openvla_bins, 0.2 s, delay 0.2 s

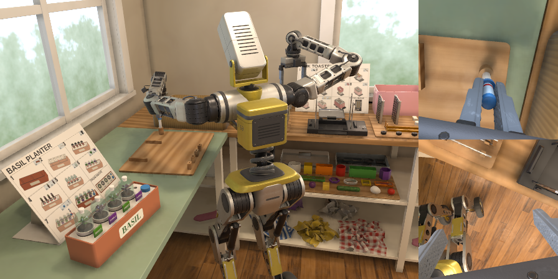R 409 -287 1826, 5 92 39, 94 -18 30, 110. L -271 -132 2005, -8 90 44, 34 -39 86, 14. Base. Camera 1583, -6 -92 -39

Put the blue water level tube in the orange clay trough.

128 128 128 128 128 128 255 125 123 106 127 133 130 0 128 128 128
